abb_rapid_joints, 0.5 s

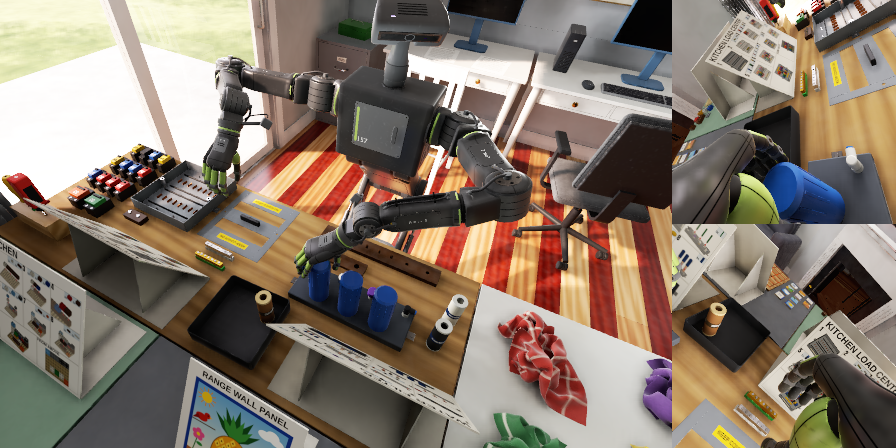R joints 104 81 -93 126 -105 70 -139, 427 -308 267, 0 -1 -100, 99 13 0, 52, tips 15 14 124, 21 81 126, 4 81 125, -12 81 122, -28 83 109. L joints 100 31 -111 100 92 -36 5, 486 16 165, 1 0 -100, -44 90 0, 66, tips 15 -6 124, 21 -87 125, 4 -87 125, -13 -88 122, -27 -87 110. Torso joints 365. Base. Camera 964 266 891, -63 -28 -72, -45 89 5
T_ROB_R: MoveAbsJ [104.4,80.7,-92.6,126.4,-105.3,69.7,-138.9], vmax, fine, tool0;
T_ROB_R: g_MoveTo 52.2;
T_ROB_R: Set_thumb [15.0,13.5,124.1];
T_ROB_R: Set_index [21.1,80.9,125.9];
T_ROB_R: Set_middle [3.8,80.7,125.1];
T_ROB_R: Set_ring [-12.3,80.5,121.6];
T_ROB_R: Set_little [-27.8,82.6,109.3];
T_ROB_L: MoveAbsJ [99.6,30.9,-110.6,99.6,92.3,-36.2,4.6], vmax, fine, tool0;
T_ROB_L: g_MoveTo 66.2;
T_ROB_L: Set_thumb [15.1,-6.0,124.4];
T_ROB_L: Set_index [20.7,-87.5,125.3];
T_ROB_L: Set_middle [3.9,-87.0,124.9];
T_ROB_L: Set_ring [-12.7,-87.7,121.6];
T_ROB_L: Set_little [-27.2,-87.0,109.9];
Set_torso [365.5];
Set_base [0.0,0.0,0.0];

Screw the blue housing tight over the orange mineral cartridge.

T_ROB_R: MoveAbsJ [104.5,80.7,-92.6,126.4,-105.2,69.8,-139.0], vmax, fine, tool0;
T_ROB_R: g_MoveTo 52.4;
T_ROB_R: Set_thumb [15.0,13.7,124.1];
T_ROB_R: Set_index [21.0,81.2,125.8];
T_ROB_R: Set_middle [3.7,81.4,125.0];
T_ROB_R: Set_little [-27.4,82.0,109.3];
T_ROB_L: MoveAbsJ [96.7,26.6,-105.7,108.9,55.4,-61.1,73.9], vmax, fine, tool0;
T_ROB_L: g_MoveTo 66.5;
T_ROB_L: Set_thumb [15.1,-5.4,124.5];
T_ROB_L: Set_index [20.7,-88.3,125.3];
T_ROB_L: Set_middle [3.9,-87.1,124.9];
T_ROB_L: Set_ring [-12.7,-87.9,121.6];
T_ROB_L: Set_little [-27.9,-89.4,109.0];
